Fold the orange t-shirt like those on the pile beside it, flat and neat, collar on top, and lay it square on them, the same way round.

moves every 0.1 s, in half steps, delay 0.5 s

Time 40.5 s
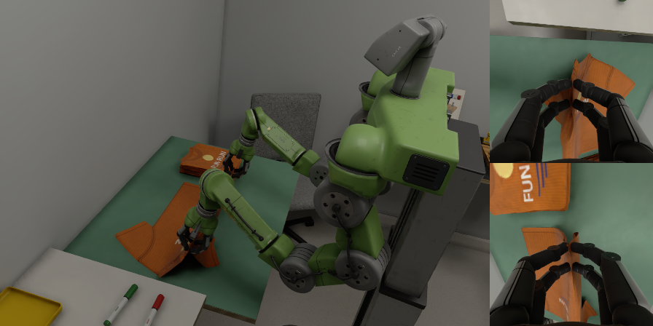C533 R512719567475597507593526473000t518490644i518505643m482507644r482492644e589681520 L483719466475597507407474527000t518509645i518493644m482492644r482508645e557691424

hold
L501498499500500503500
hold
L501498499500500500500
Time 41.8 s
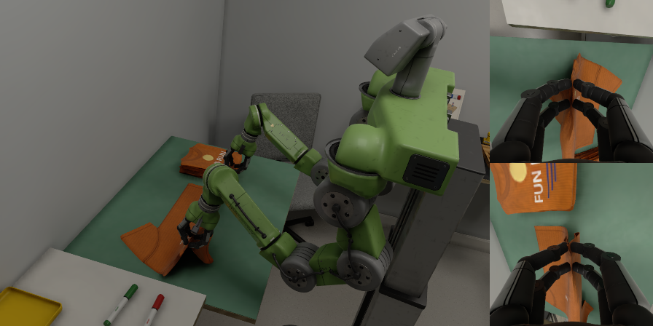C533 R512716567472596508592529474000t518490644i518505643m482507644r482492644e589680520 L483715466472596508408471527000t518509645i518493644m482492644r482509645e558691424

R501468499501500507500 L501468499502500509500
R503466500502500509500 L503466500502500509500
R503464500502500509500 L503462500502500509500
R503460497502500509500 L503462497502500509500
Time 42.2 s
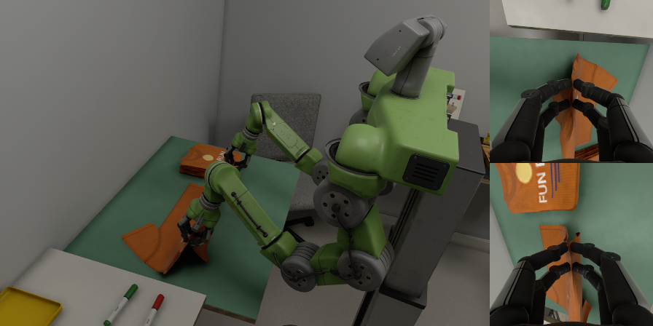C533 R512711567468594509591534474000t518490644i518505643m482507644r482492644e590680520 L483711466468594509409467526000t518509645i518493644m482492644r482509645e558690423

R503458497502500509500e499506501 L503460497502500509500
R501458499504500510500e496512504 L503458497504500510500e504488499
R501456499504500510500e497506506 L501456499504500510500
R504454499502500511500e500496503 L501454499502500511500
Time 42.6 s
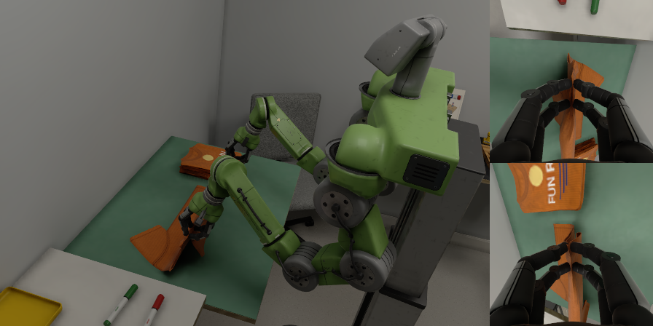C533 R512703567462592511588539474000t518490644i518505643m482507644r482492644e592679519 L482703467462592511412461526000t518509645i518493644m482492644r482509645e559688423

R504456499502500511500 L504454499502500511500
R501454499504500510500 L504454499502500511500
R501452499502500511500e493500507 L501454499502500511500
R501454499502500511500e494500508 L501452499504500510500
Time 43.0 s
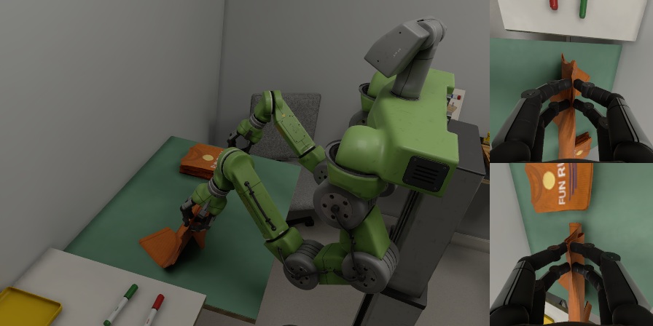C533 R512695567456589513586545475000t518490644i518505643m482507644r482492644e591680520 L483695466457589513414455525000t518509645i518493644m482492644r482509645e560686423

R501454499504500510500e497496506 L503454497504500510500
R503452497504500510500e495494507 L503454497502500511500
R504452499502500511500 L503454497502500511500r500461472
R504454499502500511500 L503454500504500510500i500536474
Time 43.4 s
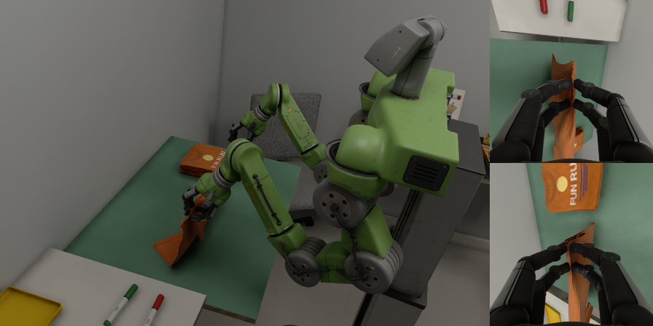C533 R512685567449585515582553477000t518490644i518505643m482507644r482492644e591679520 L483685466449585515419447524000t518509645i518493644m482492644r482509645e560684423

R501456499502500511500e491498511 L501454499504500510500
R501456499504500510500e490498512 L501458499502500511500
R501460499502500509500e491496511 L501460499502500511500
R501460499502500509500 L503460497504500510500
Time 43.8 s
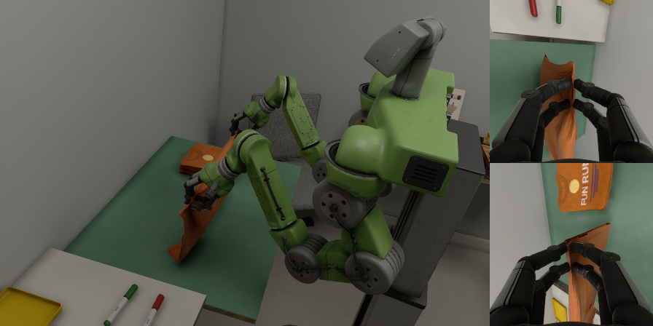C533 R512673567442579517576561478000t518490644i518505643m482507644r482492644e590678522 L483674466442580517424439522000t518509645i518493644m482492644r482509645e559681424

R504462499504500510500 L503464497502500509500
R504464499502500509500 L503466497502500509500
R503468497502500509500 L503468497502500509500
R501470499502500509500 L501470499502500509500
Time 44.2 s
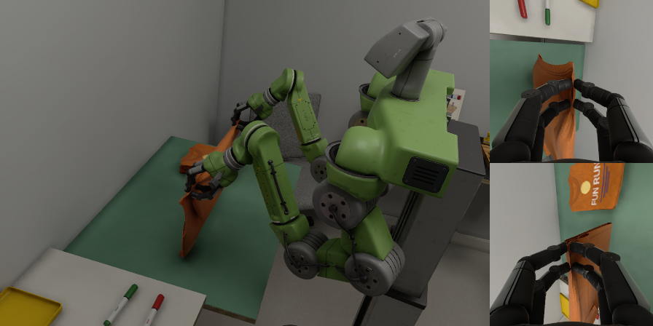C533 R512664567436574519571567479000t518490644i518505643m482507644r482492644e589677524 L482664467436574519429433521000t518509645i518493644m482492644r482509645e558679425

R501472499501500507500 L503472500503500506500
R501474499501500504500 L501474499503500506500
R503480497501500504500 L503478497
R503486497501500504500 L503486497500500503500
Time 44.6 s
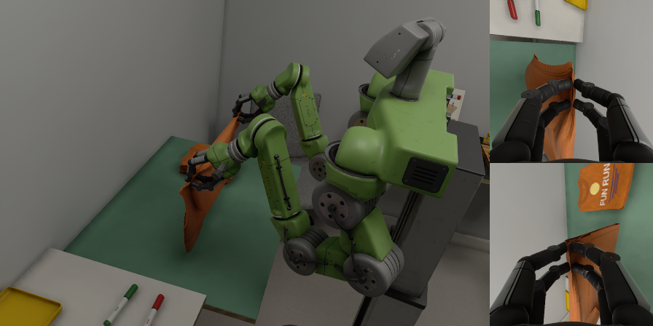C533 R512657567432570520568571480000t518490644i518505643m482507644r482492644e588676525 L483657466432570520433429520000t518509645i518493644m482492644r482509645e558677426

hold
hold
hold
hold
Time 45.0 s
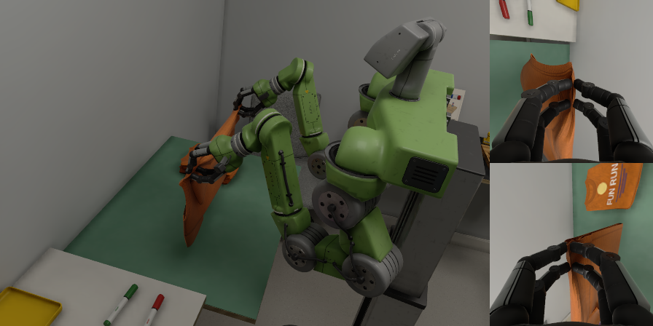C533 R512651567428567521564575481000t518490644i518505643m482507644r482492644e587674526 L483651466428567521436425518000t518509645i518493644m482492644r482509645e557675427

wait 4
R501508499500500497500 L501508499
R501518499 L501518499500500497500
R501522499499500496500 L501522499499500496500
R501524499 L501524499499500496500
R501524499499500496500 L501524499499500496500
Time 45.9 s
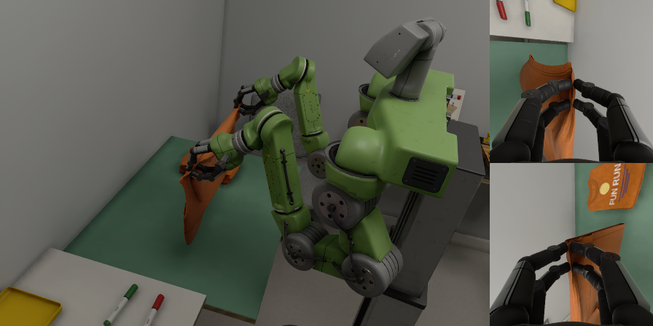C533 R512650567428566521563575481000t518490644i518505643m482507644r482492644e587674527 L483651466428566521436425519000t518509645i518493644m482492644r482509645e557675427

R501524499499500496500 L500524497499500496500
R500524500499500496500 L499524499499500496500
R499524499499500496500 L500524500499500496500
R496522501499500496500 L497524500499500496500
